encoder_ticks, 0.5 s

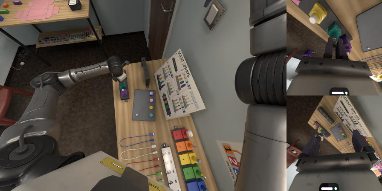R joints 106 -6 -62 41 75 -107 47, 640 44 591, 22 10 -97, 0 -100 -10, 94. L joints 47 55 -62 105 65 -88 27, 473 314 132, 0 0 -100, -32 -95 0, 13. Torso joints 387. Base. Head 24 69. Camera 211 22 750, 33 15 -93, 40 -91 0
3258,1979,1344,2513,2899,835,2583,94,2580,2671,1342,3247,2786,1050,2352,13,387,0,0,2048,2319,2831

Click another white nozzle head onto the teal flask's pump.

3258,1978,1344,2513,2899,835,2583,94,2575,2668,1341,3242,2782,1056,2349,0,387,0,0,2048,2319,2831
